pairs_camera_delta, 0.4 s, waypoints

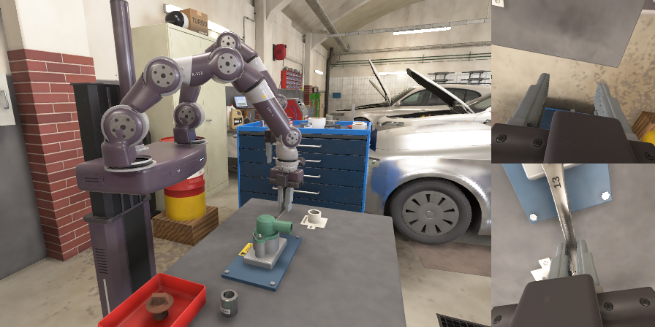R 125 136 905, -1 97 24, -87 -12 47, 12. L 127 -13 1129, 2 97 23, -92 -7 40, 60. Base. Camera 433, -2 -97 -23

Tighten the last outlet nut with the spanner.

R: position x=+26 y=+4 z=-18 rotation rx=-0.4 ry=+12.4 rz=+1.2 grip=-12 | L: position x=+2 y=+1 z=-2 rotation rx=+0.4 ry=+0.5 rz=+0.4 | base forward=+0 left=+0 turn_left=+0.0
